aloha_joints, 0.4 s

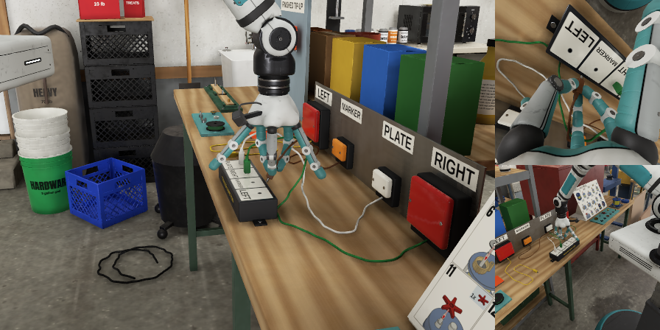R joints -20 51 91 0 38 -72, 607 202 78, 0 0 -100, -4 100 0, 15, tips 0 -10 146, 111 -39 130, 7 13 148, -12 18 147, -94 -31 144. Torso joints 846. Base. Camera 690 -724 413, -13 93 -34, 99 14 0
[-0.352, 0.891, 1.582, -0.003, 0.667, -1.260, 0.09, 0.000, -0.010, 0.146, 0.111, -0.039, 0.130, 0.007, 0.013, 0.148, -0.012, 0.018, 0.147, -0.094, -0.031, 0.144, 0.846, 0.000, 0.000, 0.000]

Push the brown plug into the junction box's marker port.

[-0.370, 0.845, 1.657, -0.002, 0.640, -1.244, 0.00, 0.000, -0.001, 0.141, 0.112, -0.039, 0.130, 0.002, 0.000, 0.140, -0.012, 0.017, 0.147, -0.098, -0.032, 0.141, 0.846, 0.000, 0.000, 0.000]
